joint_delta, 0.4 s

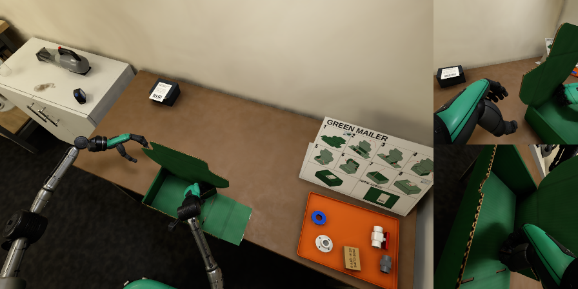R joints 56 26 -39 94 34 -80 -24, 624 -130 17, 23 -37 -90, 60 78 -17, 0, tips 13 35 124, 20 49 123, 4 48 124, -12 49 121, -28 51 109. L joints 84 34 -55 51 112 -60 -10, 711 160 133, -14 -67 -73, -92 35 -14, 58, tips 15 -10 124, 21 -83 125, 4 -83 125, -13 -84 122, -27 -85 109. Torso joints 163. Base. Camera 385 -350 1027, 44 20 -87, 30 -95 -7

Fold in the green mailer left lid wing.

R493501496489501506495500t503514496i500499500m500499499r500500500l500500500 L513461504435496524551501t500500500i500500500m500500500r500500500l499500500 B500500500
